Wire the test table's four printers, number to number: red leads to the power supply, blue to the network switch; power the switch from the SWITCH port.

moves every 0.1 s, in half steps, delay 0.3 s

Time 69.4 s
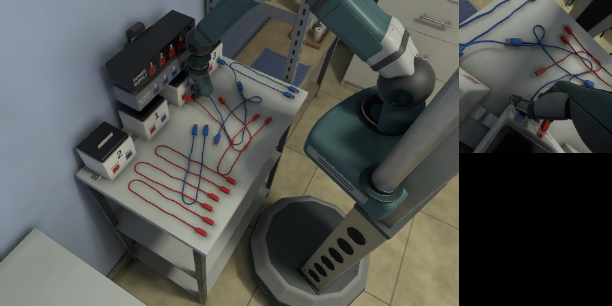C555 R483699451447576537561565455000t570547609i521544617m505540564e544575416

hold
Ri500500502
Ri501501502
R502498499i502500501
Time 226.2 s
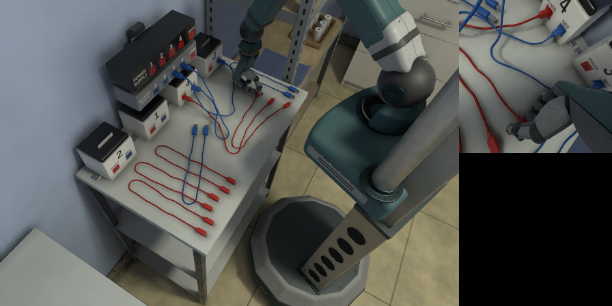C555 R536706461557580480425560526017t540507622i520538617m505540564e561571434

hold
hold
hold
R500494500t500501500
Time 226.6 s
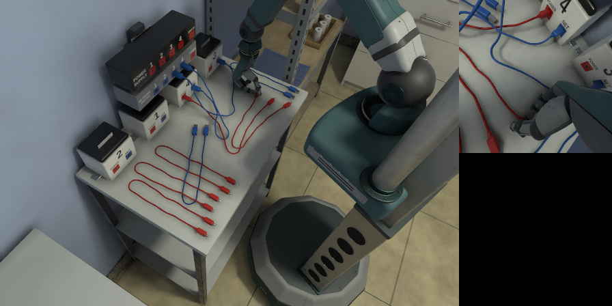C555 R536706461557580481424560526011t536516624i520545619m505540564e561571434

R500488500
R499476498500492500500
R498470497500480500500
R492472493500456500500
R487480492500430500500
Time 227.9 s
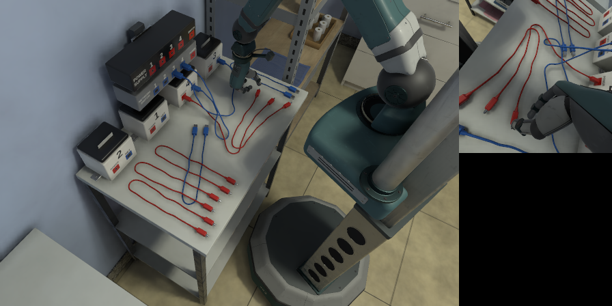C555 R532698457541580544445560442010t536518624i520545620m505540564e559564425

R501504494499472498500
R502504499
R500502500500498500500
hold
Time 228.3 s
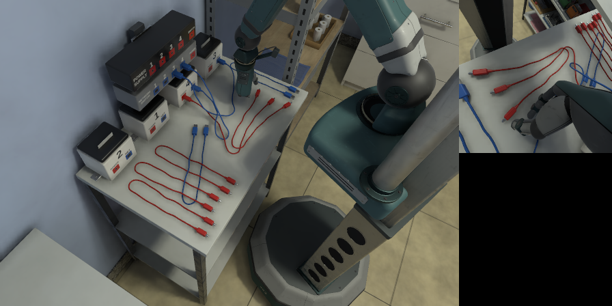C555 R531698454516580558479560423010t536518624i520545620m505540564e559562421

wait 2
Rt509515499
Rt511531493
Rt510532491
Rt508521492
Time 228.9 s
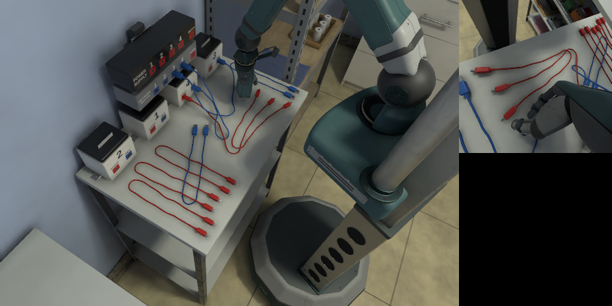C555 R531698454514580558481560423010t536518624i520545620m505540564e559562421

Rt508510494
Rt508504496
Rt507502496
Rt505501497
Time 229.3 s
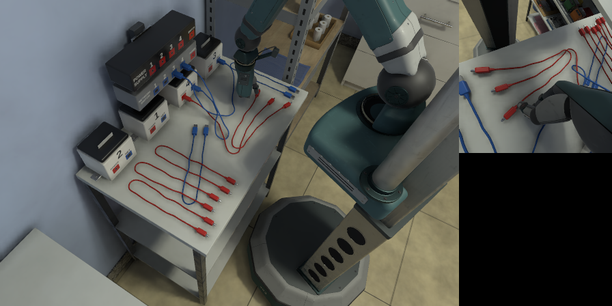C555 R531698454515580558481560423000t547547617i520545620m505540564e559562421

hold
hold
Rt501500500
hold
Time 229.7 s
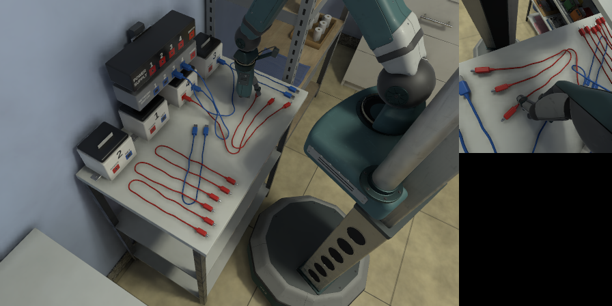C555 R531698454515580558481560423000t558554611i520545620m505540564e559562421

R501502502
R506506508500504500500
R513510518500510500500
R518518529500516500500
R522526533500518500500
R518528524500514500500
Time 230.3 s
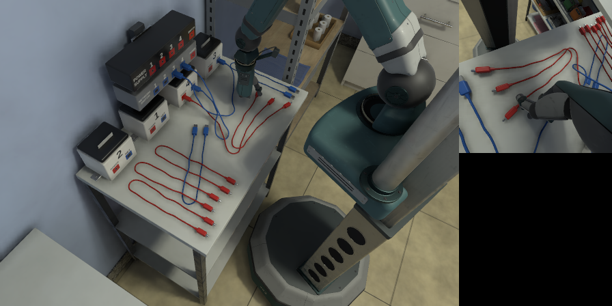C555 R531699455516580558479560423000t560554611i520545620m505540564e559562422

R508526511500508500500
R502518503
R500510500
hold
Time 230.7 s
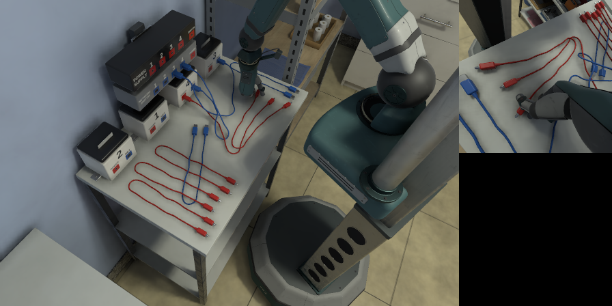C555 R535704461522580556471560426000t560554611i520545620m505540564e559566427

hold
hold
Rt480506502
hold
Rt480505501
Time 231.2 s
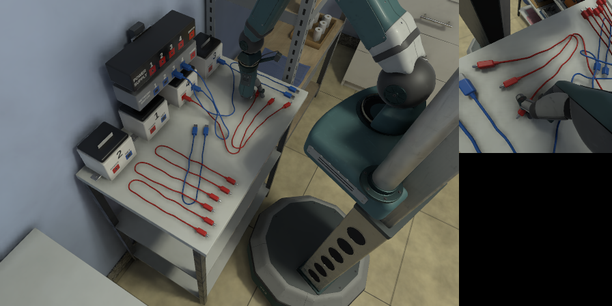C555 R535706461522580556470560426000t560554611i520545620m505540564e558568429

Rt481505500
Rt481505500i501499499
Rt481505500i501498499
Rt482504501i501497499
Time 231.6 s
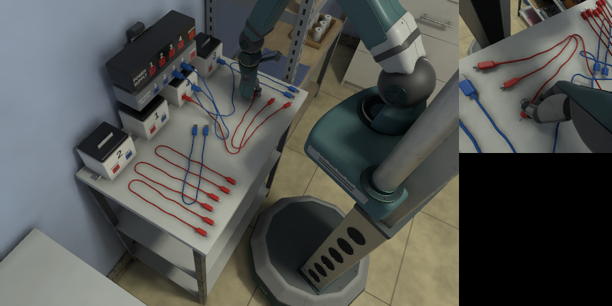C555 R535706461522580556471560426000t545555613i520546620m505540564e558568428

Rt484504501
hold
Rt486504501
hold
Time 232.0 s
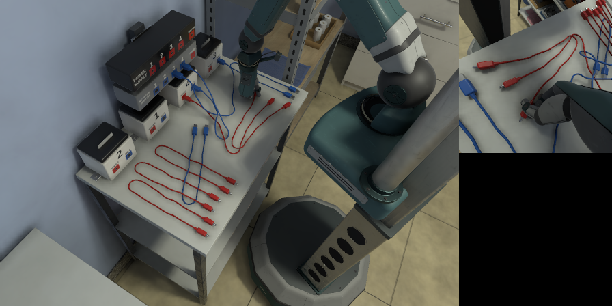C555 R535706461522580556471560426000t545554613i521546620m505540564e558568428

hold
R503492500
R500480497500498500500
R497456490500490500500
R496440481500482500500
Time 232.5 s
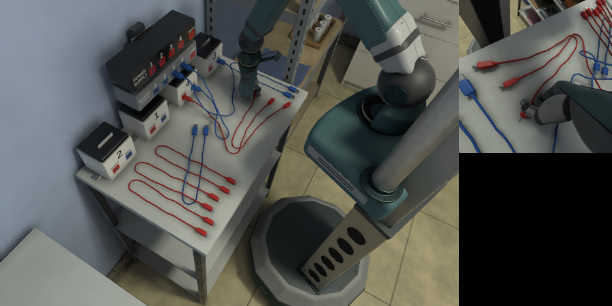C555 R535706461522580556470560426000t546554613i521546620m505540564e558568428

R495448484500484500500
R496468491500490500500
hold
R500496500500498500500
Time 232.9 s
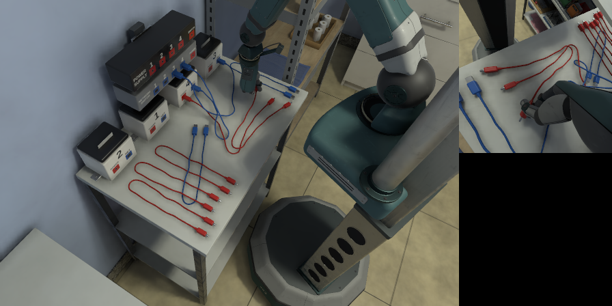C555 R535696458517580558477560424000t546553613i521547621m505540564e561561424

hold
hold
R495490496500490500500
R490476490500478500500
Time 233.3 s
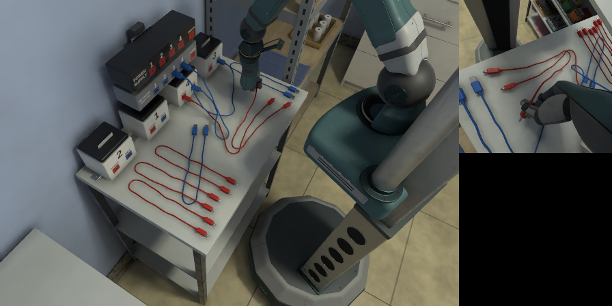C555 R534694458515580558479560423000t546553613i521547621m505540564e563558422

R483452480501458502500
R478434474502442503500
R470426470505434504500
R465426469504432502500
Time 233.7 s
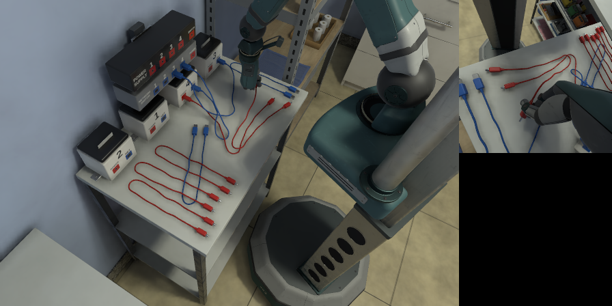C555 R532690456509580560487560421000t546553613i521547621m505540564e564557420

R459428471504432502500
R456432473504432502500
R448442476504438502500
R440454482503446500500
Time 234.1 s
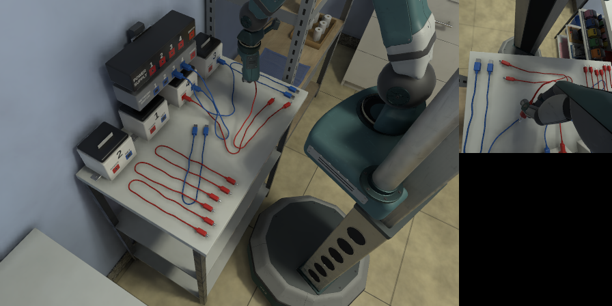C555 R525675450479578559523563426000t546553613i521547621m505540564e571548410

R430472492503456500500
R427486501503466500500
R429500512501480502500
R434510518500490500500
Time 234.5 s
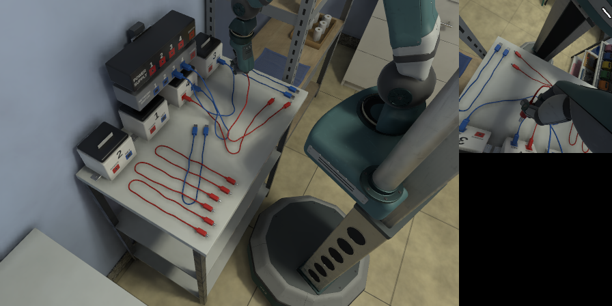C555 R513664445455576547551565443000t546553613i521547621m505540564e575544403

R439516522
R446516524
R457510522501500502500
R470506517
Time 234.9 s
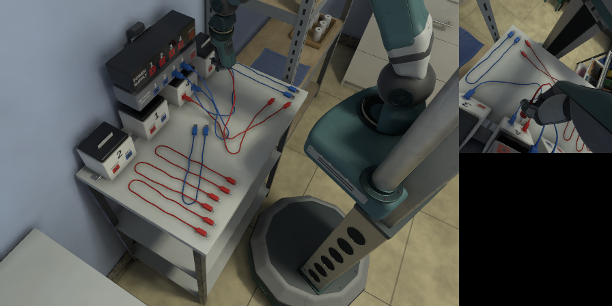C555 R498664447449576541558565451000t546553613i521547621m505540564e567548405

R483504510
R492502506
hold
hold
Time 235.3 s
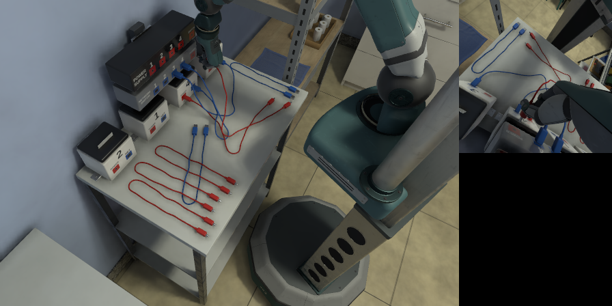C555 R490666450449576541558565451000t546553613i521547621m505540564e560554408

hold
R495500504498498497500
R489500505497498492500
R486500508497498492500
R488500507
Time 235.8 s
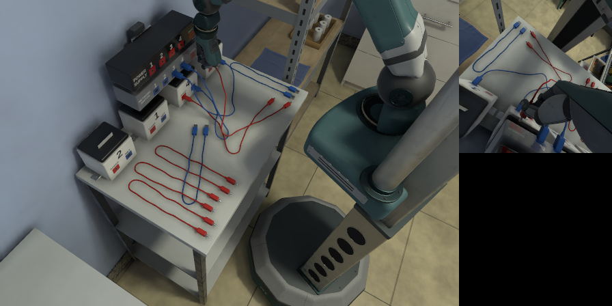C555 R489666451449576541558565451000t546553613i521547621m505540564e560554409

R490500507500500500500
R492500506
R492500506
R490502507
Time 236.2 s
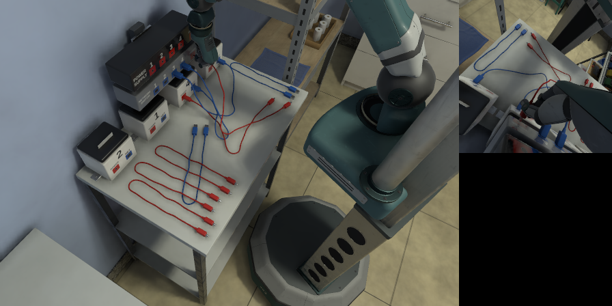C555 R487667452451578539561562451000t546553613i521547621m505540564e557557410

R489502508
R487504509
R489502508
R490500507
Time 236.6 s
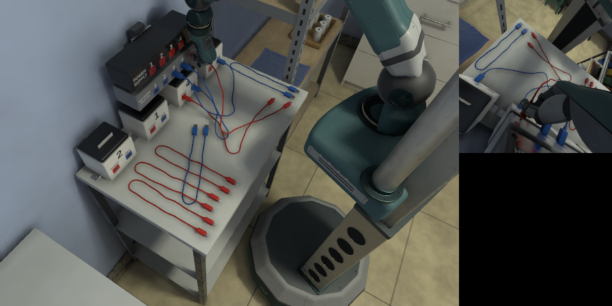C555 R486667453451578539561562451000t546554613i521547621m505540564e556558411

hold
R492504506
R492504506
hold
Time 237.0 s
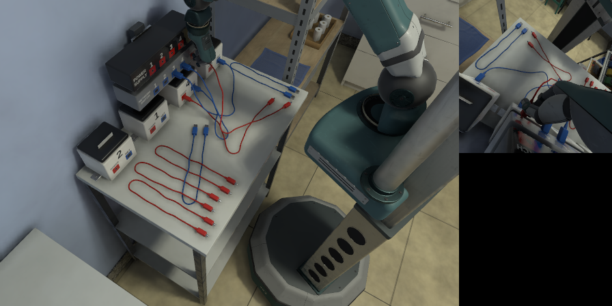C555 R485666453452578539561562450000t546555612i522549621m505540564e556558411

hold
R490504507
R489504508
R487504509
hold
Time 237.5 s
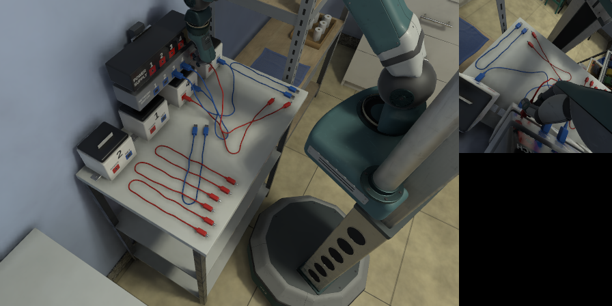C555 R485666453452578539560562450000t546556612i522549621m505540564e556558411

hold
R489502508
hold
R489504508
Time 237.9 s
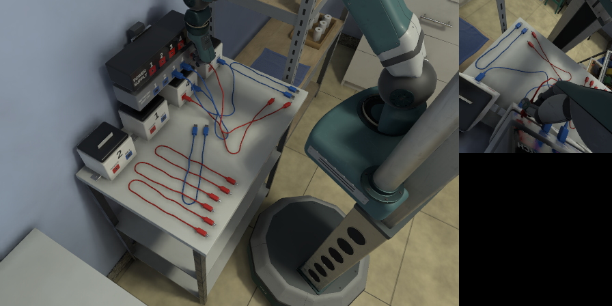C555 R485667453452578539560562450000t546556612i522549621m505540564e555559411

hold
hold
hold
R487504509
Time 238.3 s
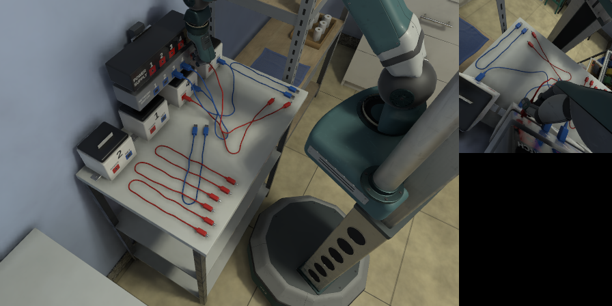C555 R485666453452578539560562450000t546556612i522549622m505540564e555559411

R485504511
R484506512
hold
R487504509
hold
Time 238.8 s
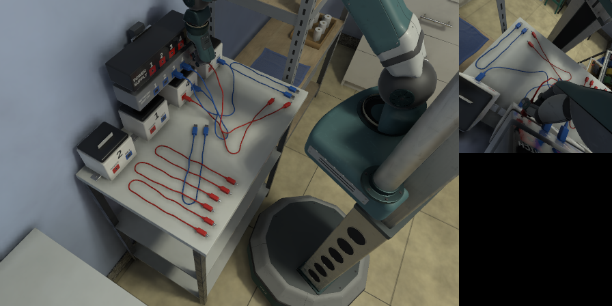C555 R484666453452578539560562450000t546557612i522550622m505540564e555559411

hold
hold
hold
hold
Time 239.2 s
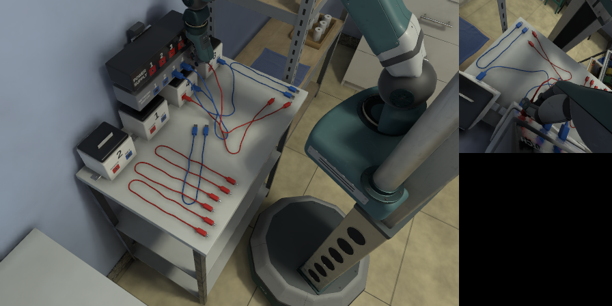C555 R484667454452578539560562450000t546556612i522549622m505540564e555560411

hold
R494504505
R497502502
R501502502
R503502500
hold
R500500500
hold
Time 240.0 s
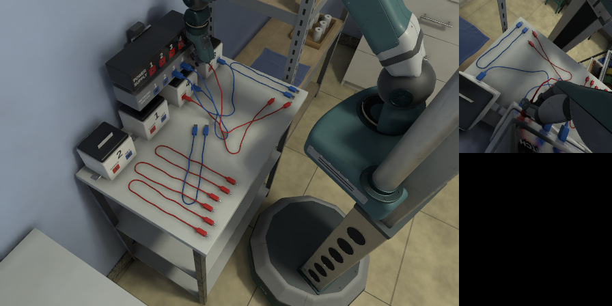C555 R484667454451578539560562450000t546555612i521548621m505540564e555559411

hold
Rt511488502i499495497
Rt512481504i498492495
Rt509479506i499491494
R501500502t508497499i500493495
Rt509510493i500499499
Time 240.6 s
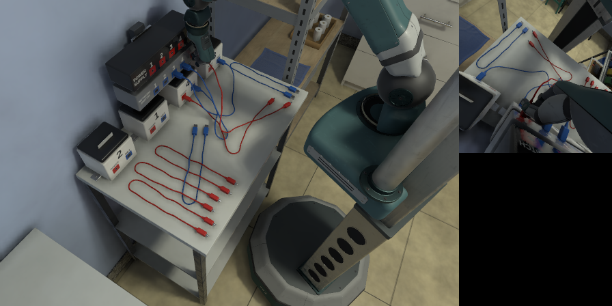C555 R484667454451578539561562451000t548553613i521547621m505540564e556559411

Rt509514491i500506504
Rt503512495
Rt500507497i501509505
Ri501511506
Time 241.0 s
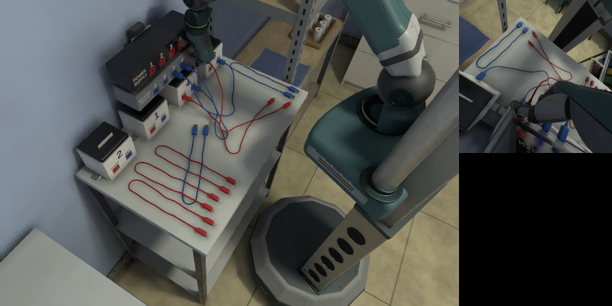C555 R484667454451578539561562451000t561541614i520538615m505540564e556559411

Ri502510505
hold
Ri500498500
Ri499490496
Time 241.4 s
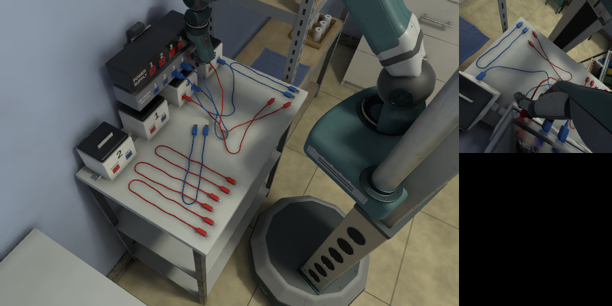C555 R484667454451578539561562451000t565552609i520546619m505540564e556559411

R502498499i498484492
R505494496i498482489
R515484489i499487490
R529478482500504500500t499500501i500500499
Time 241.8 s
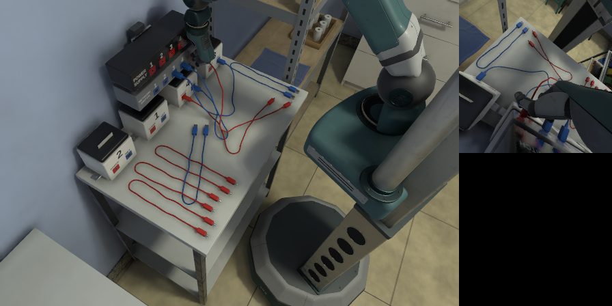C555 R484667454451578539561562451000t565553608i521549622m505540564e556559411

R546476474500516500500t497501502i501509506
R564478468499530498500t496501502i501511508
R578486465497544500500i501508505
R588494465497554500500t498500501
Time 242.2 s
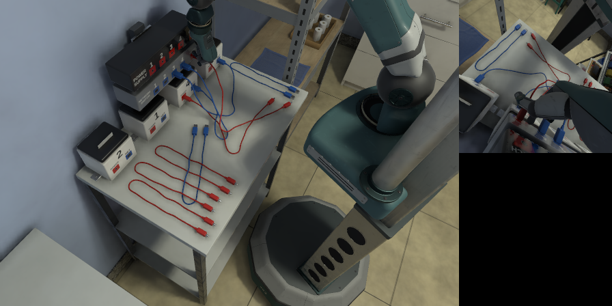C555 R486665452451578539560562451000t565553608i520532611m505540564e558556409

R592502467497562500500
R593506472497566500500t499500500
R589522480497568500500
R585540490498570497500
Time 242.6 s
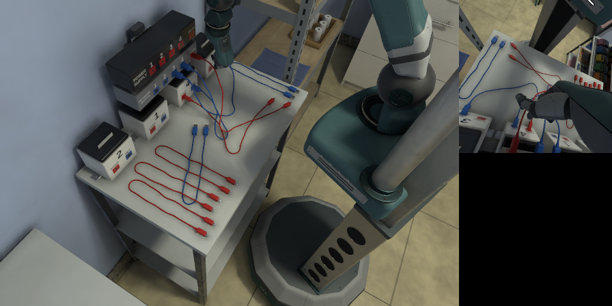C555 R503661445464578551543562435000t560554610i521545619m505540564e568547404

R583556502498574497500
R583566509499578498500
R583570512499580498500
R584572513499580498500
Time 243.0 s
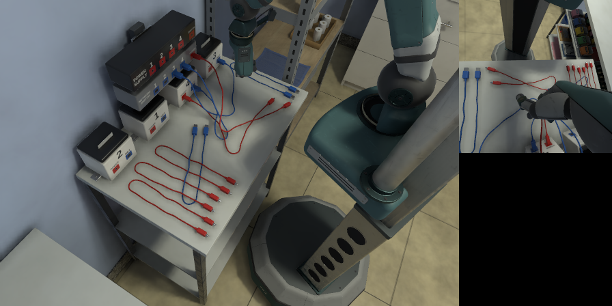C555 R521664442488579560513561422000t560554610i521545620m505540564e575543402

R582572514500580500500
R578570512500578500500
R563564508500562500500
R542558507500542500500
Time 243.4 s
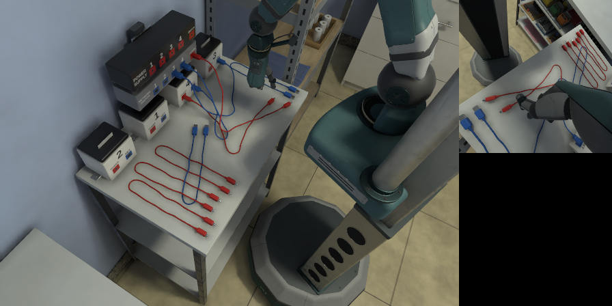C555 R539678444522580556470560426000t560554610i521545620m505540564e573546410

R521546502500520500500
R507534500500508500500
R502518499
R500508500
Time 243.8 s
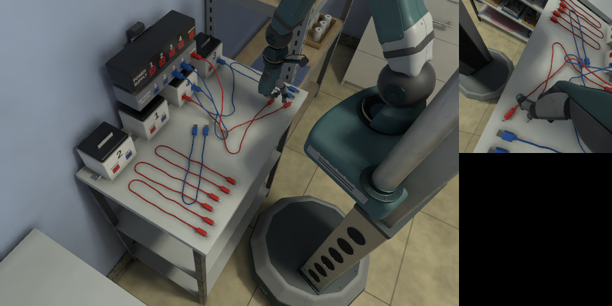C555 R555694446547580537437560451000t560554610i521545620m505540564e571553421

hold
hold
hold
R509504506
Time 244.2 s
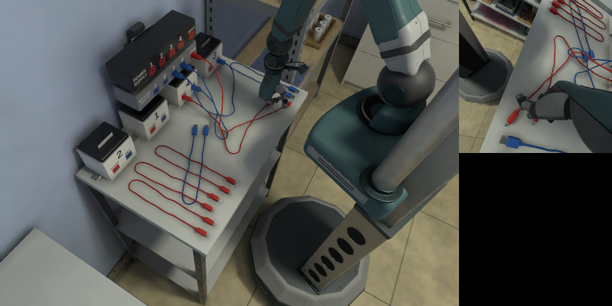C555 R556698446549580535435560453000t560554610i521545620m505540564e568556424

R518510511500502500500
R526516518499504498500
R530520520499504498500
R522524516500502500500
R511522509
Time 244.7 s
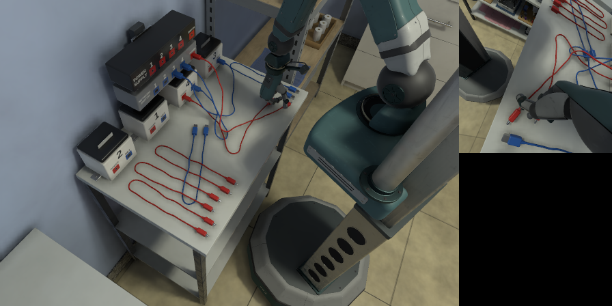C555 R558699447549580535435560454000t560554610i521545620m505540564e569557425

R504516502
R500508500
R502504496
R504502495
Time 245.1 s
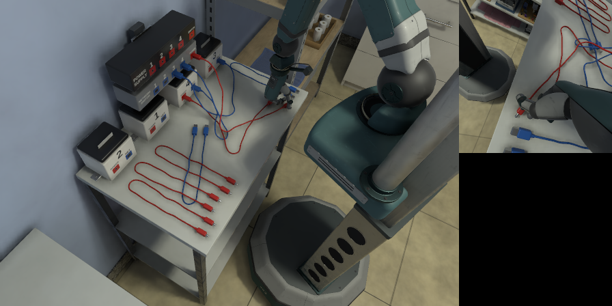C555 R563704450550580534434560455000t560554610i521545620m505540564e569560430

R504504495
R502506499
R500506500
hold
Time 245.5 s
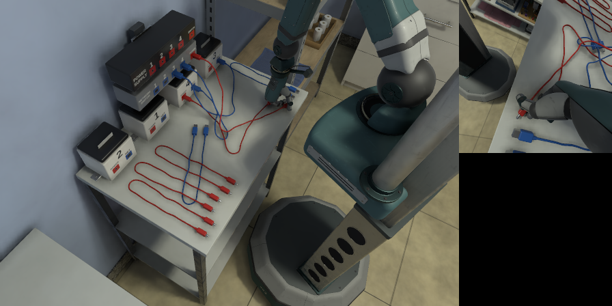C555 R563705450550580534434560455000t560554610i521545620m505540564e569561431

hold
hold
hold
Rt480506503
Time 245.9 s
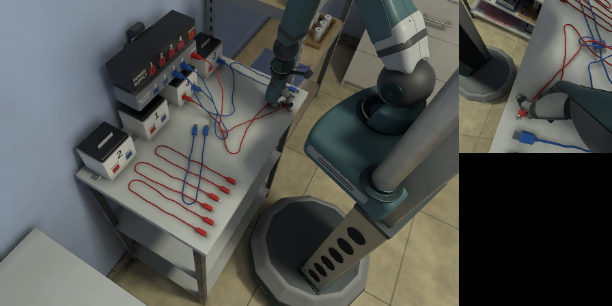C555 R563706450550580534434560455000t560554610i521545620m505540564e568562431

hold
Rt480505502
Rt480504501
Rt480502502i499499499
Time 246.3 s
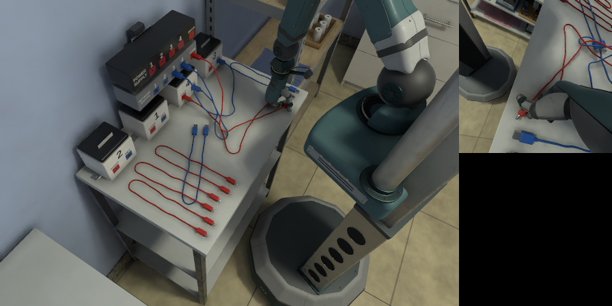C555 R563706450550580534434560455000t554555612i521545620m505540564e568562431

Rt480501502i499498498
Rt481500503i500497498
Ri501496498
Rt483500502i501495498
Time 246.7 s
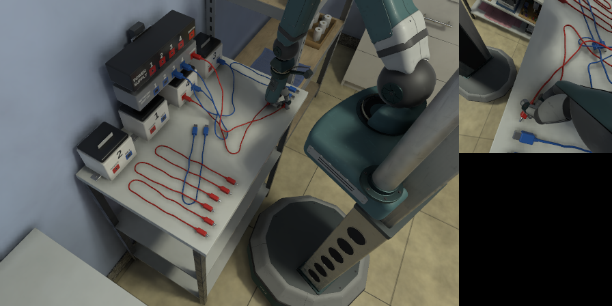C555 R563706449550580534434560454000t545554614i520546620m505540564e568561431

Ri500494498
hold
hold
R500492500
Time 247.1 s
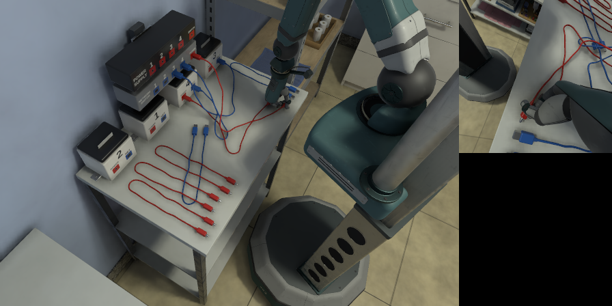C555 R563706449550580534434560455000t544553614i520546620m505540564e568561431

R496478498500498500500
R486454495500488500500
R475440493500478500500
R478448494500478500500
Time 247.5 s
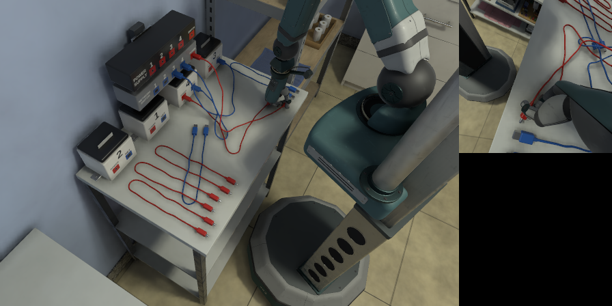C555 R563705449550580534434560455000t544552614i520546620m505540564e569561431

R488470497500486500500
R494488499
hold
hold
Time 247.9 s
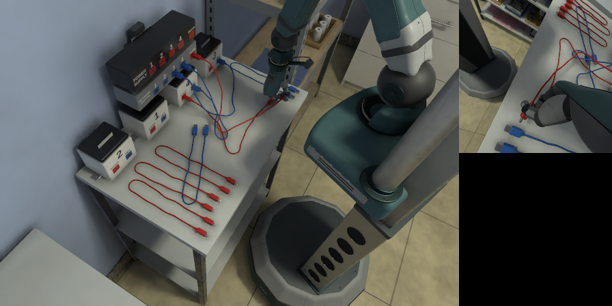C555 R559695448545580540440560447000t543552614i520546621m505540564e572554423

hold
R493488500500488500500
R484474499500474500500
R472454493501454502500
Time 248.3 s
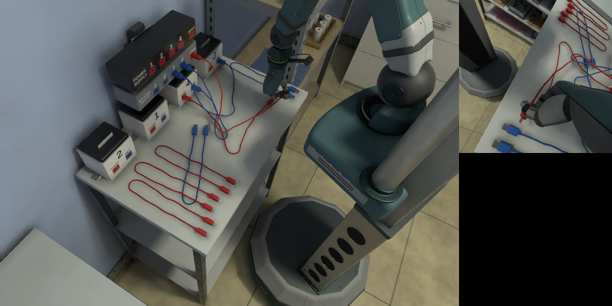C555 R558694448544580541441560446000t543552614i520546621m505540564e572553422

R462440493504438502500
R457428492504428502500
R457424492503424500500
R455424493503426500500
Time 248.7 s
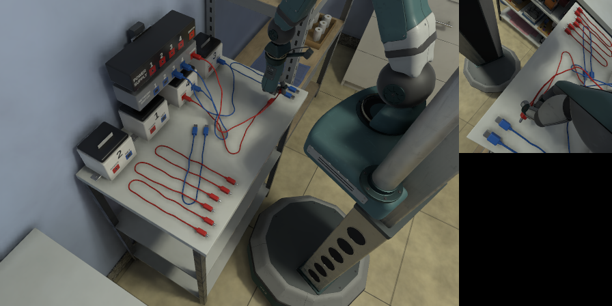C555 R555689448536580548451560437000t543552614i520546621m505540564e574549418

R452428495504432502500
R449430495504438502500
R446434494503444500500
R445436496503446500500
